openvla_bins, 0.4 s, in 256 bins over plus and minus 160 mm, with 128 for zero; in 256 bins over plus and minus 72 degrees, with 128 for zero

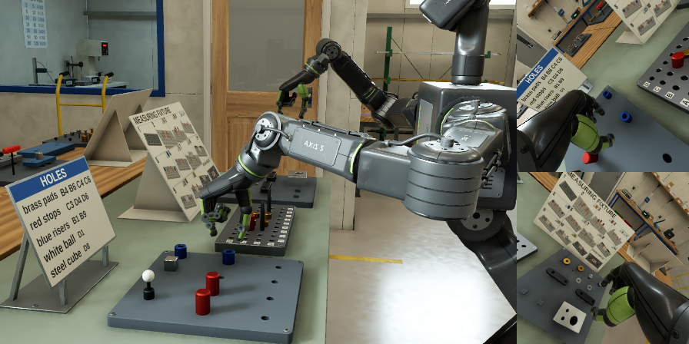R 102 -179 1578, -2 98 22, -100 -4 6, 28, tips 15 17 124, 15 76 125, 6 44 75, -10 40 66, -21 39 60. L -60 112 950, -2 97 22, 90 11 -42, 24, tips 15 -19 124, 15 -74 125, 7 -43 74, -10 -40 66, -21 -39 59. Base. Camera 399, 2 -97 -22

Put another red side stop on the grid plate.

128 128 128 128 128 128 76 128 128 128 128 128 128 128 128 128 128 128 128 128 128 128 117 146 71 128 117 125 65 128 128 128 128 128 128 128 128 128 128 128 128 128 128 128 128 128 128
